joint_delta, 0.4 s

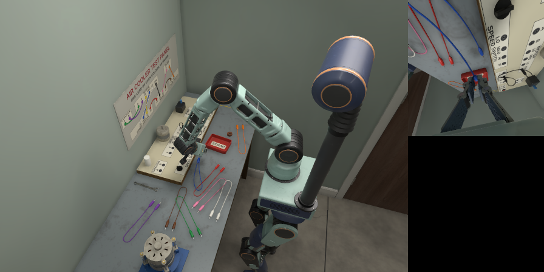R joints -6 42 4 116 -55 52 -27, 433 -108 123, -8 -63 -77, 99 -13 0, 11. Torso joints 428. Base. Camera 89 813 1245, 24 -65 -72, -95 -32 -2

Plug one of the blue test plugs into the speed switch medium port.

R658384568501661460309489 B500500500
